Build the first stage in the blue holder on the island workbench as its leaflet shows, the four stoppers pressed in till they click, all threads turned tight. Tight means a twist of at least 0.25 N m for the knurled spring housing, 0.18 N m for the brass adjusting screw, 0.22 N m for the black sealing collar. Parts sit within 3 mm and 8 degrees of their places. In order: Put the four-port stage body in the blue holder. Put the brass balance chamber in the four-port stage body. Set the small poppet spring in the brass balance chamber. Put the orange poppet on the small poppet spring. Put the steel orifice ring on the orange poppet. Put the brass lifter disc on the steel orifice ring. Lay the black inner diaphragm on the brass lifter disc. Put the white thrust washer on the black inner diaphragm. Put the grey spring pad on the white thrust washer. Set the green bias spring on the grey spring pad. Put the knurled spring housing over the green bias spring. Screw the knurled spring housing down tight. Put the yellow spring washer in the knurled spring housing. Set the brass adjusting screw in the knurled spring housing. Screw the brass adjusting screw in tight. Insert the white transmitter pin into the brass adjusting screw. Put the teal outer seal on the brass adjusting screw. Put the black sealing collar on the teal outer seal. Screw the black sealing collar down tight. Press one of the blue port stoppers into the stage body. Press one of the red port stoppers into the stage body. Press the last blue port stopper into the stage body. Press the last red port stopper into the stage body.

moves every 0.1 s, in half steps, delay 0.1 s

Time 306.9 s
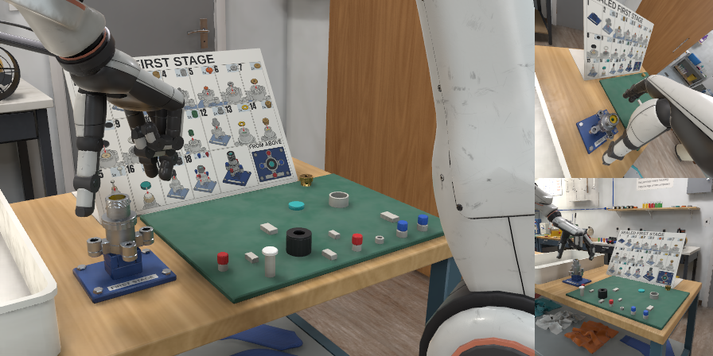C519 R450570438500600500539500592136t522485675i533647677m509647678r486557594l469555585e523477348

R507482504t499506501i500492501m500494500
R515468517t500512501i500486501m500488500
R534474542500502500500t500515501i500486501m500488500
R552492566500504500500t500513500i500489500m500488500
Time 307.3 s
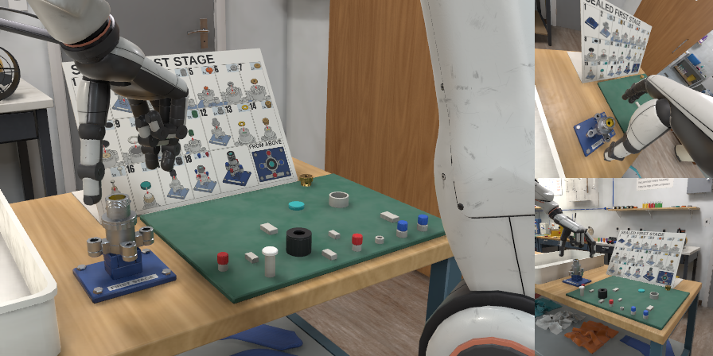C519 R452566441500600500539500592123t522494677i533637678m509639678r486557594l469555585e524477347

R561508577500504500500t499512500i500489500m500488500
R563516581501504498500t499513500i500490500m500488500
R565522582503506499500t500513500i501489500m500488500
R564522584t500511500i501489500m500488500
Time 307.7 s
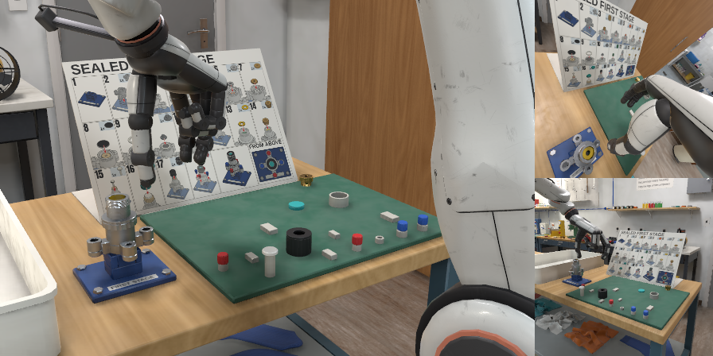C519 R464569458500600499542501591092t521510677i533623678m509624678r486557594l469555585e524477352

R563522581503504499500t500510500i500489500m500488500
R563522581503506499500t500510500i500488500m500488500
R563524581503506499500t500509500i500488500m500488500
R562522580503504499500t500509500i500487500m500488500
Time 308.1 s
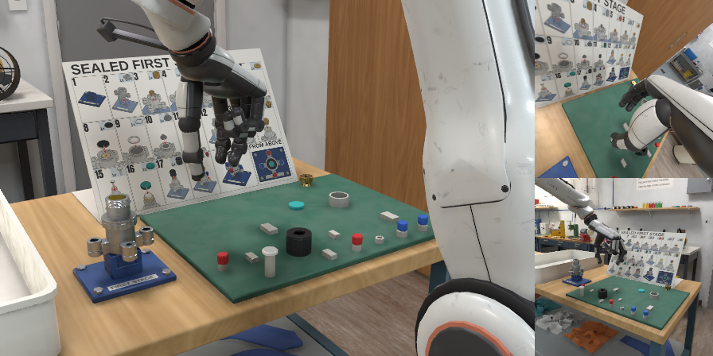C519 R478574475500600498545502589064t521524677i534608678m509609678r486557594l469555585e523480360

R565522582504506501500t500509500i500494500m500490500
R564522584504506501500t500509500i500494500m500495500
R562522583504504498500t501500500m500499500
R562522580503504499500t501503499i499495499m500497499r500500497l501501498
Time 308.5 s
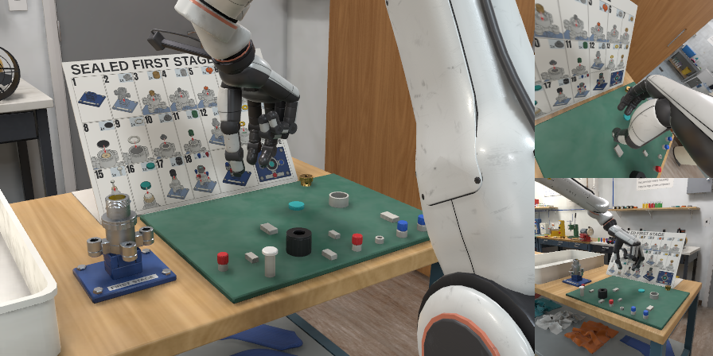C519 R491579494499600499548502588042t521534677i534598678m509598678r486557594l469555585e523484371

R563522581503506499500t500503500i500499500m500498500r500500501l501500500
R562522580t500504500i500499500r500500499l501500500
R562522580504504501500t499500500i500501500r500500502l500500501
R563522581504506501500t500501500
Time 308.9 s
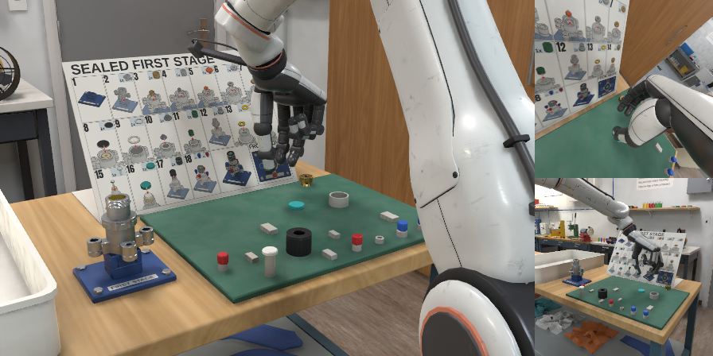C519 R506585514499600498551502586038t522536676i534595678m509596678r486557593l470555584e525493388

R560522579504506498500i500501500r500500501
R553526572504504498500t500501500
R541528554
R525526531504502501500
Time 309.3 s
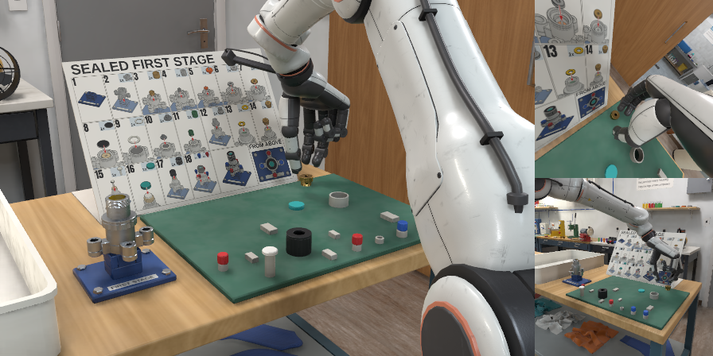C519 R518591529500600498554501584037t522537676i534596678m509596678r486557594l469555585e527504400

R510514514
hold
hold
hold
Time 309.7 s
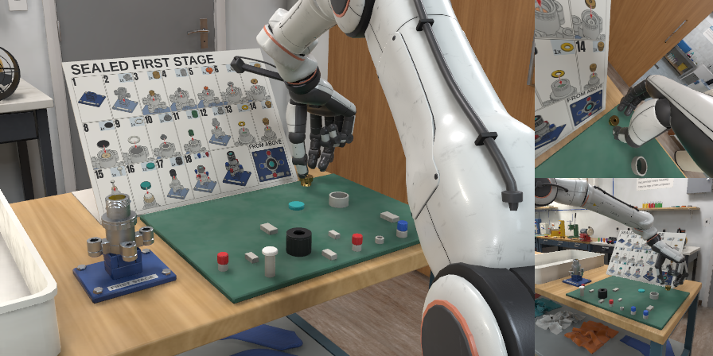C519 R519593531500600500554500584037t522537676i534596678m509596678r486557594l469555585e527505401

hold
hold
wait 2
R498498496
hold
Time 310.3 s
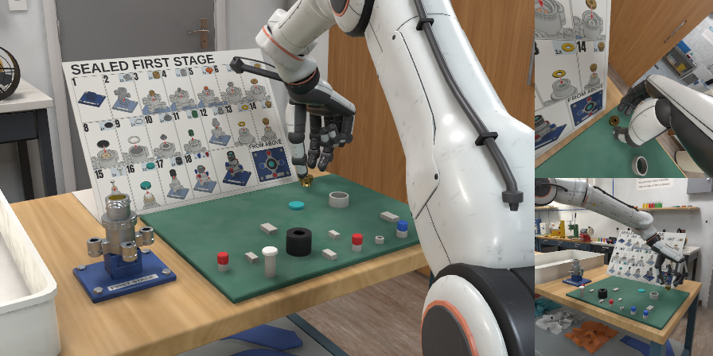C519 R519594531500600500554500584038t522537676i534596678m509596678r486557594l469555585e527505401

hold
hold
R493508500
R486518500
R488522499
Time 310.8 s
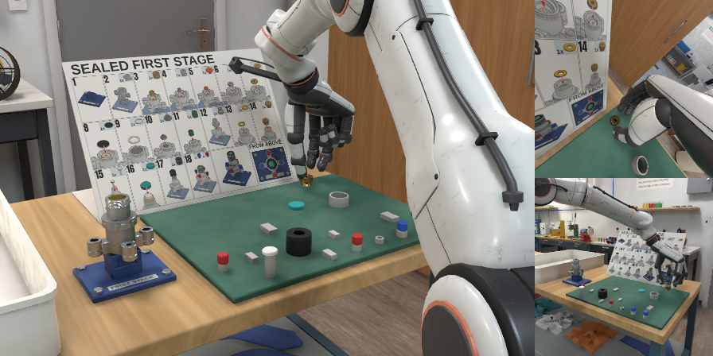C519 R518594531500600500554500584038t522537676i534596678m509596678r486557594l469555585e527506401

R497516498
R499510497
hold
hold
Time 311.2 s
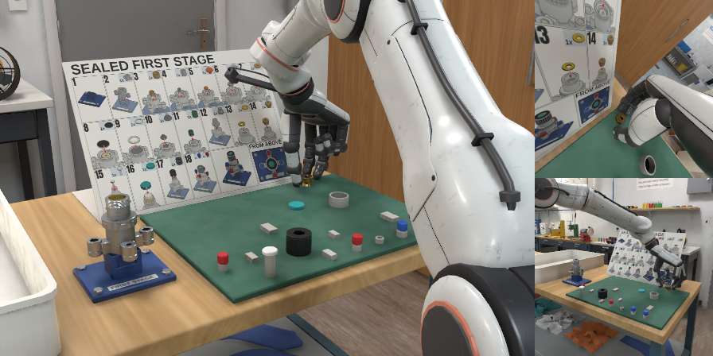C519 R517598531500600500554500584038t522537676i534596678m509596678r486557594l469555585e526507402

hold
Rt500504500i500495500m500495500
hold
Rt500504500i500495500m500495500
Rt500504500i500495500m500495500
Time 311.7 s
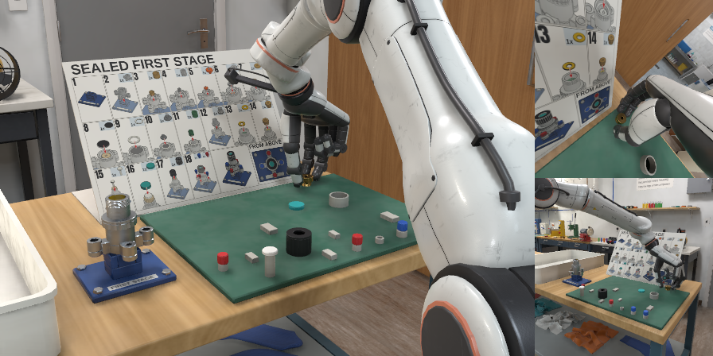C519 R517598531500600500554500584029t522541676i534591678m509591678r486557594l469555585e526507402

Ri500495500m500499500
Rt500503500i500495500m500501500
Rt500503500i500494500
Rt500504500i500499500
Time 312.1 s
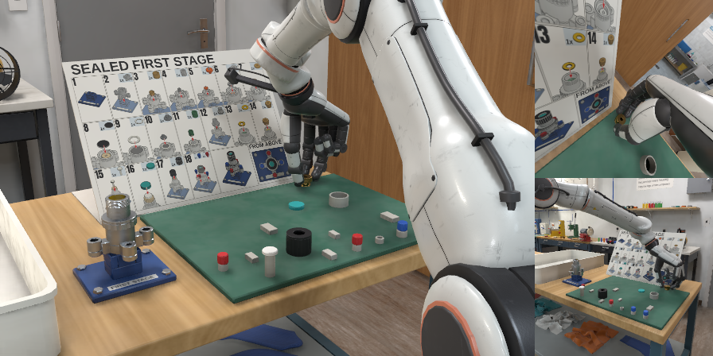C519 R517598531500600500554500584023t522544677i534586679m509591678r486557594l469555585e526507402

Rt500503499i499498499m500497499r500500499
Rt500506498i499496498m500495498r500500496l501501497
R501498498t501509497i499494498m500494498l501501496
Ri499494498r500500496
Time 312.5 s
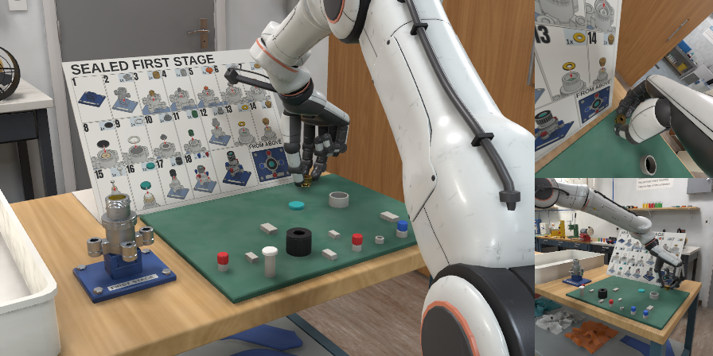C519 R517598531500600500554500584021t521545676i534586678m509588677r486557591l470556583e526507402

Rt501507498m500497499r500500496l501501496
Rr500500496
Rr500501496l501501497
Ri499495499r500501496l500501497
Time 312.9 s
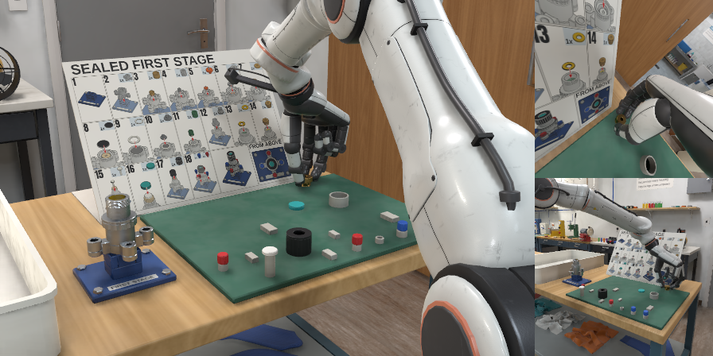C519 R517598531500600500554500584020t521545676i534586678m509587677r486557586l470557578e526507402

hold
R497490493500496500500r500501496l500501497
R491476484500490500500
R477466470500474500500r499501497l500501497
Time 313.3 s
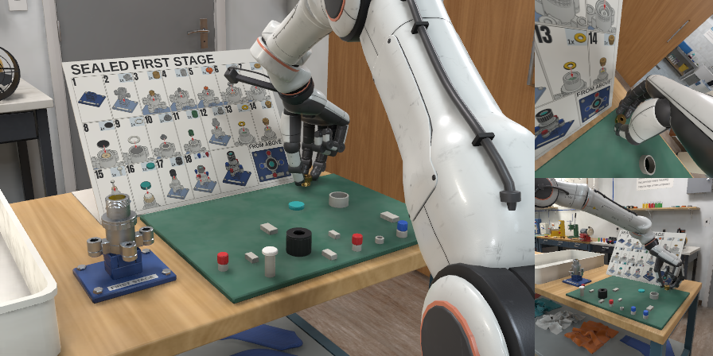C519 R516597530500600500553500585020t521545676i534586678m509587677r486558582l470559574e526506402

R463464451500452500500
R453468437500440500500t502509498i499494498r499502498
R449472432500436500500t502510498m500496499
R450476435500438500500t502511498i499493498r500502499
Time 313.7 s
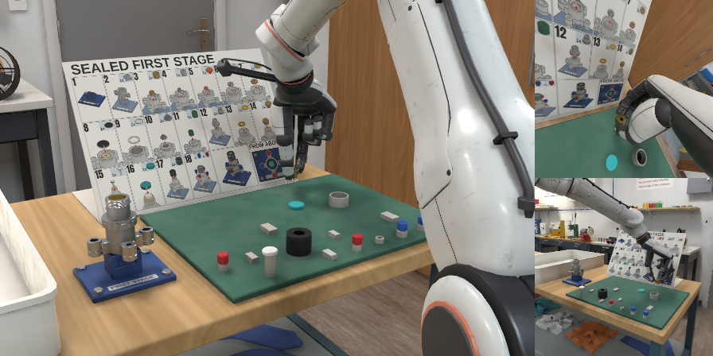C519 R508591520501600500519500598020t521545676i534585678m509587677r486560580l469559572e528496391

R457478442499446502500t502511497
R460478444498448503500
R461480447498450503500
R461482447498450503500
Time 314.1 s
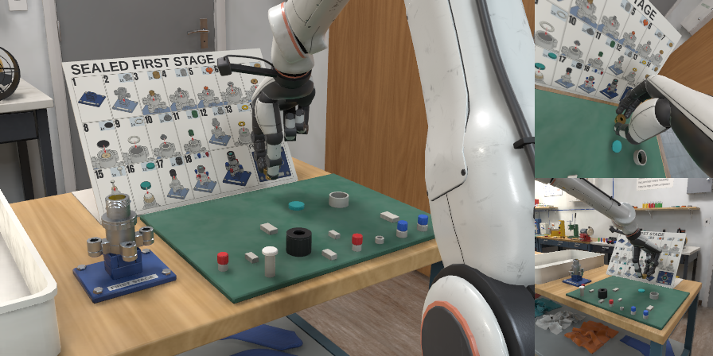C519 R498586508502600501478500597019t522546676i534586678m509587677r486561579l469559572e531488381

R461482447498450503500
R459480443498448503500
R455478441498444503500
R450478438496440502500
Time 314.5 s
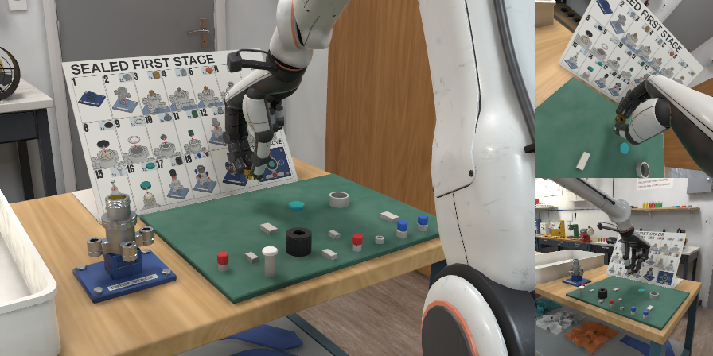C519 R489583496502600501443500582019t522546676i534586678m509587677r486561579l469559572e532484376

R448476434496438502500
R446476433496436502500
R449476432496434502500
R449476432496434502500
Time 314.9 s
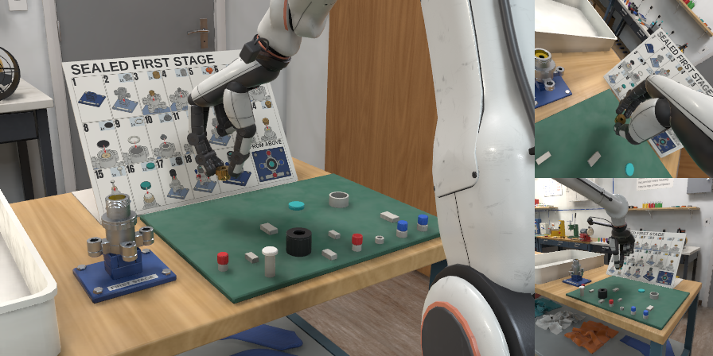C519 R478578482502600502412501547019t522546676i534586678m509587677r486561579l469559572e532483373

R446476430496434502500
R445476432494436501500
R448476431494434501500
R448476431494434501500
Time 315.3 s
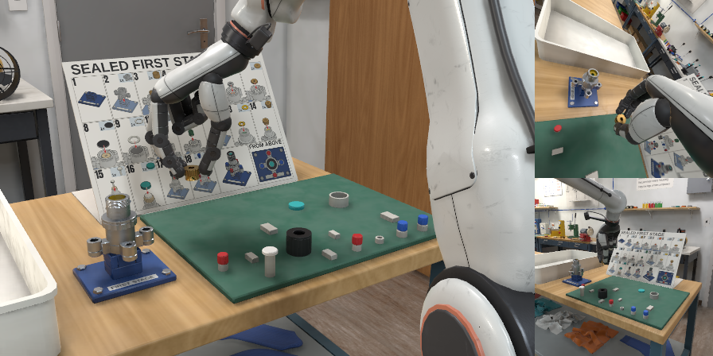C519 R467573468501600502400501500019t522546676i534586678m509587677r486561579l469559572e530484375

R449476432494436501500
R446476433496434499500
R448478434496436499500
R446480430496434499500
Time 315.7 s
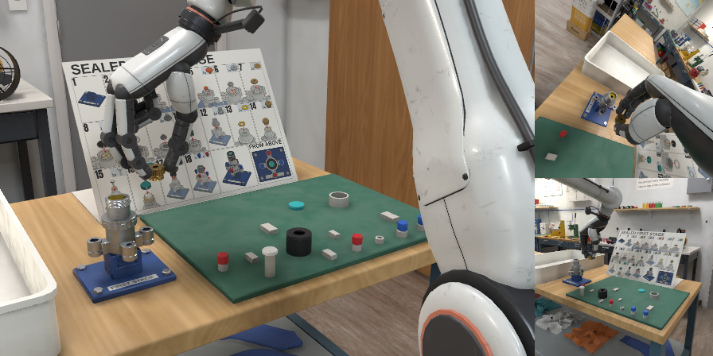C519 R454567452500600502415501448019t522546676i534586678m509587677r486561579l469559572e522488379

R451484433496440499500
R461496450497456498500
R473506465497472498500
R486508481496486499500
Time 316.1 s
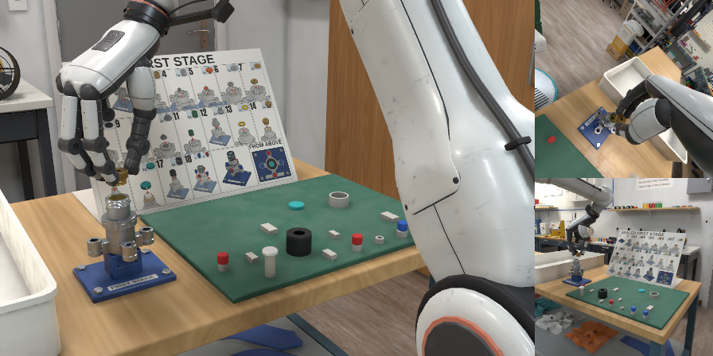C519 R446566442500600502436501423019t522546676i534586678m509587677r486561579l469559572e516491380

hold
R503498499
hold
hold
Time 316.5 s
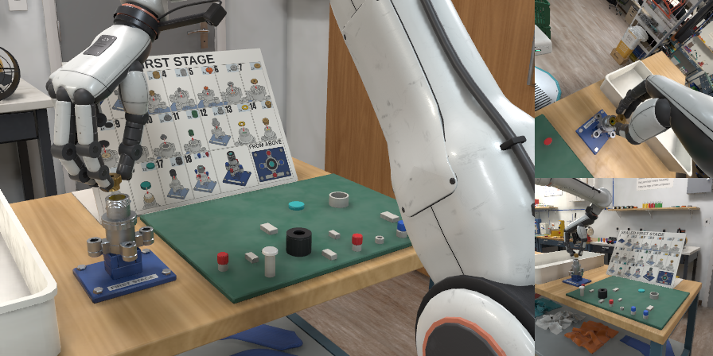C519 R445567440500600500439500421019t522546676i534586678m509587677r486561579l469559572e514492381

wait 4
R503498499
hold
Ri499492497m499495498
hold
hold
R508506496
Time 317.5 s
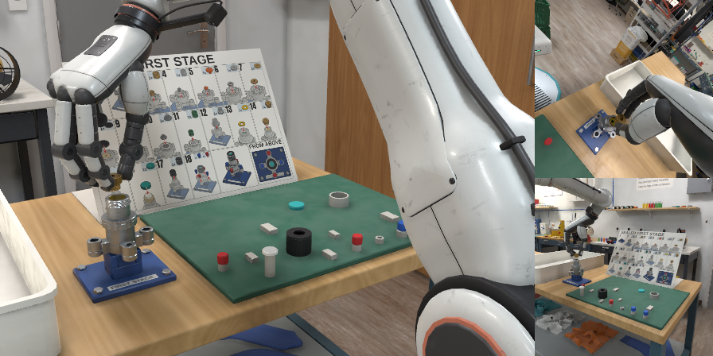C519 R445567440500600500439500421019t522546676i534585678m508587677r486561579l469559572e514492381

R513512492
R510508492
R505500496
hold
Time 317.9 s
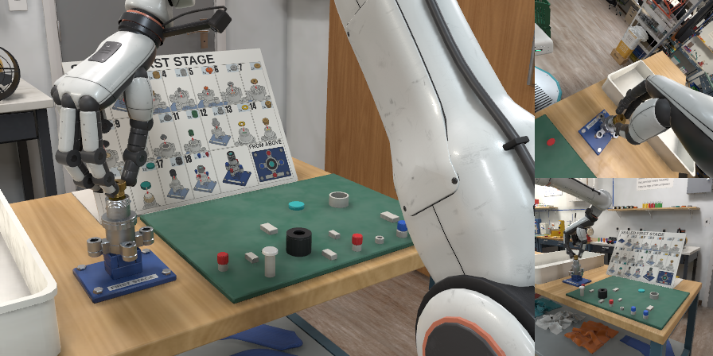C519 R446569439500600500439500421019t522546676i534585678m508586677r486561579l469559572e515491380

hold
hold
R501502498
hold
R503502499
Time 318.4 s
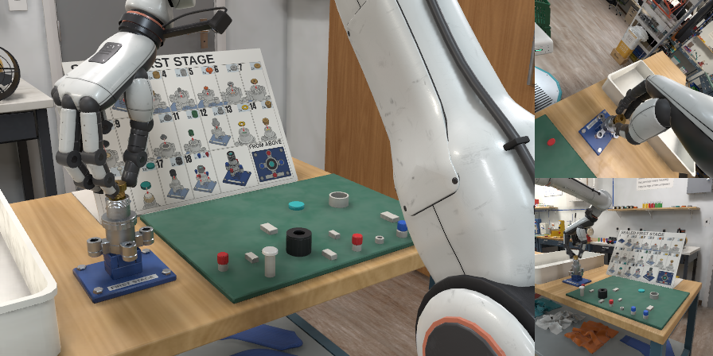C519 R446569439500600500439500421019t522546676i534585678m508586677r486561579l469559572e515491380

R503502499
hold
R500502500
R501498498
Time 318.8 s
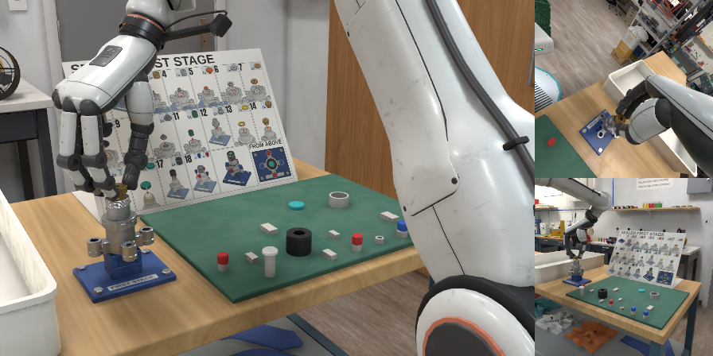C519 R446570439500600500439500421019t522546676i534585678m508586677r486561579l469559572e515491380

hold
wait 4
R500496500500508500500
R500496500500520500500
R501498498502546501500
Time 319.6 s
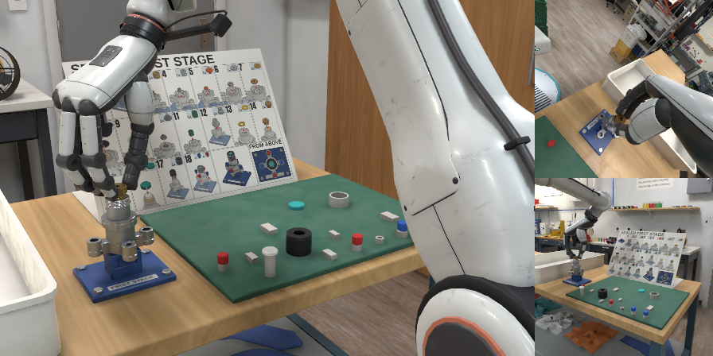C519 R446570439500600500434500425019t522545676i535585678m508586677r486561579l469559572e516490379

R502498497502570501500
R504496498502580501500
R503496499502582504500
R503498499502576504500
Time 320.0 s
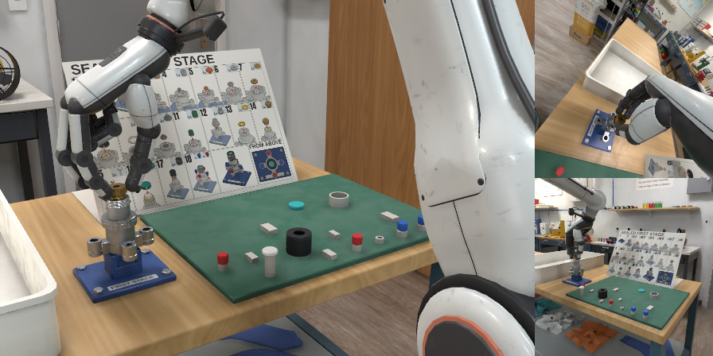C519 R446570439501600499407501464019t522545676i535585678m508586677r486561579l469559572e522483370

R503498499503572502500
R501496498504564501500
R501496498504556501500
R501498498503548502500
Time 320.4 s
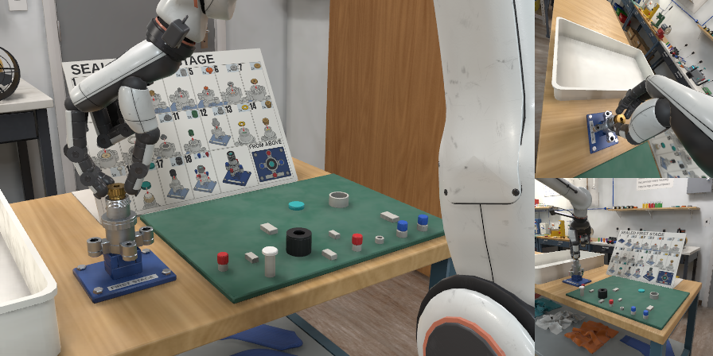C519 R446570439501600499401501515019t522545676i535585678m508586677r486561579l469559572e529477355

R501498498503544502500
R501498498504538501500
R501498498503534499500
R500496500502530501500
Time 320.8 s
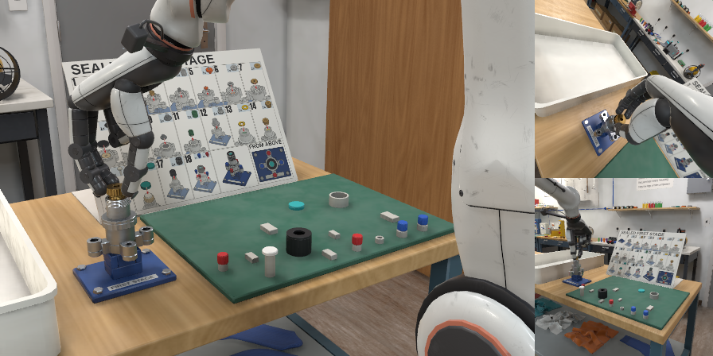C519 R446570439500600500411500546019t522545676i535585678m508586677r486561579l469559572e533475347

R502498501502528501500
R500498500503528499500
R501498498501528498500t503512497i498493498m501498499
R501498498500528500500
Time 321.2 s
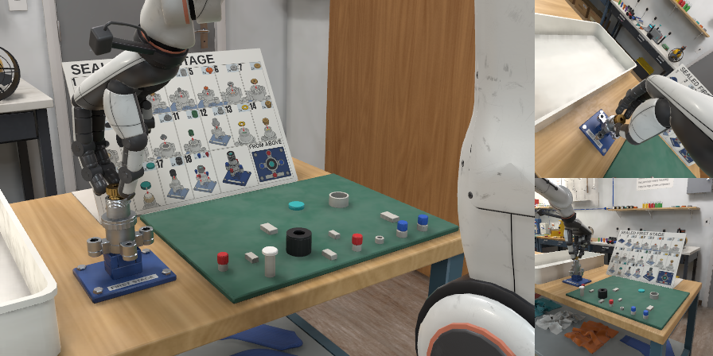C519 R446570439500600500423500564019t521545676i534585678m508586677r486561579l469559572e535475343

R500498500500528500500
R500498500500532500500
R501498498501534498500
R501498498501540498500
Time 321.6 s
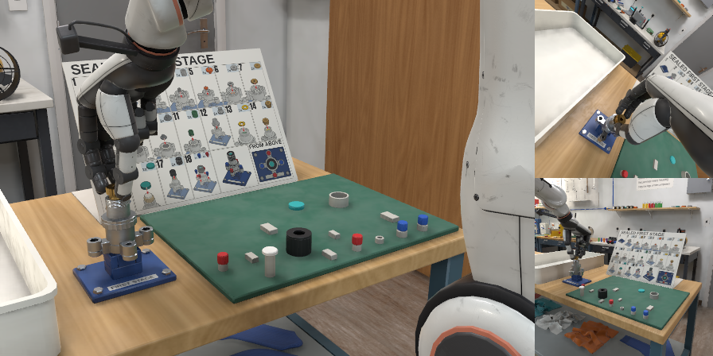C519 R446570439500600499440500580019t522545676i534585678m509586677r486561579l469559572e536474341

R500498500500544500500
R500500500500550500500
R500500500501556498500
R500498500501560498500
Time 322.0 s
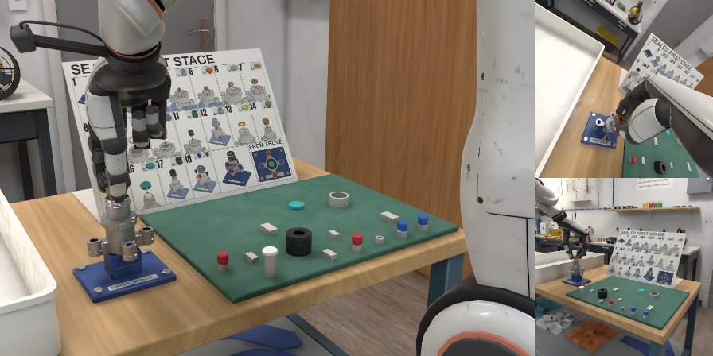C519 R446570439499600500476500597019t522545676i534585678m509587677r486561579l469559572e534475342

R502498501499572497500
R502500501499580497500
R499500502499582497500
R500498500499586497500
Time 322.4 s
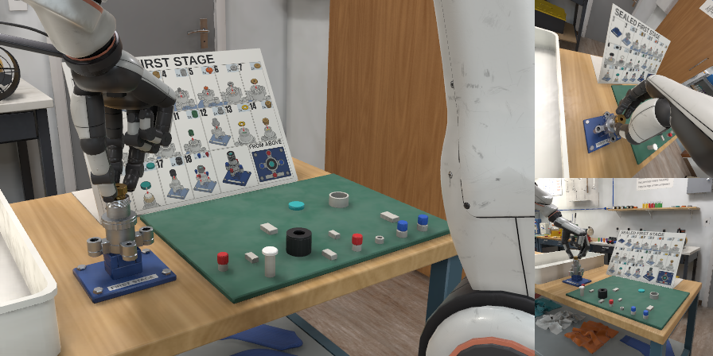C519 R446570439499600501533500594019t522545676i534585678m509587677r486561579l469559572e523477348

R502500501497586498500
R502500501497586498500
R502500501497584498500
R502500501497576498500t503508498i498494498
